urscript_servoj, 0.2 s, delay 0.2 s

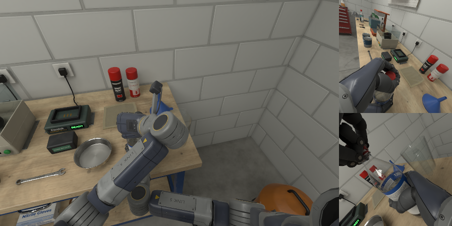R joints 14 25 -81 83 -56 -73 171, 552 21 991, 85 48 -22, 50 -87 1, 30, tips 16 24 122, 21 70 123, 5 67 124, -12 72 121, -28 93 108. L joints -20 48 -41 88 -35 -116 130, 551 -3 1130, 77 -14 -62, -18 -98 0, 0, tips 17 -45 121, 23 -53 122, 6 -52 123, -11 -47 60, -21 -42 51. Torso joints 667. Camera 116 -21 1534, 71 -18 -68, -24 -97 0
servoj([0.2378, 0.4388, -1.4106, 1.4551, -0.9804, -1.2761, 2.9890]) # right
rq_move(176) # right
set_thumb([0.016, 0.024, 0.122]) # right
set_index([0.021, 0.070, 0.123]) # right
set_middle([0.005, 0.067, 0.124]) # right
set_ring([-0.012, 0.072, 0.121]) # right
set_little([-0.028, 0.093, 0.108]) # right
servoj([-0.3404, 0.8325, -0.7119, 1.5309, -0.6124, -2.0166, 2.2774]) # left
rq_move(255) # left
set_thumb([0.017, -0.045, 0.121]) # left
set_index([0.023, -0.053, 0.122]) # left
set_middle([0.006, -0.052, 0.123]) # left
set_ring([-0.011, -0.047, 0.060]) # left
set_little([-0.021, -0.042, 0.051]) # left
set_torso([0.667])

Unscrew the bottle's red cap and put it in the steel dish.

servoj([0.2397, 0.4342, -1.4122, 1.4534, -0.9843, -1.2722, 3.0059]) # right
rq_move(223) # right
set_thumb([0.018, 0.064, 0.106]) # right
set_index([0.020, 0.055, 0.120]) # right
set_middle([0.005, 0.061, 0.121]) # right
set_little([-0.028, 0.089, 0.109]) # right
servoj([-0.4768, 0.8182, -0.5296, 1.4458, -0.7703, -2.0164, 2.2703]) # left
set_thumb([0.017, -0.043, 0.121]) # left
set_index([0.023, -0.054, 0.122]) # left
set_middle([0.006, -0.054, 0.123]) # left
set_ring([-0.011, -0.046, 0.060]) # left
set_little([-0.021, -0.041, 0.051]) # left
set_torso([0.668])
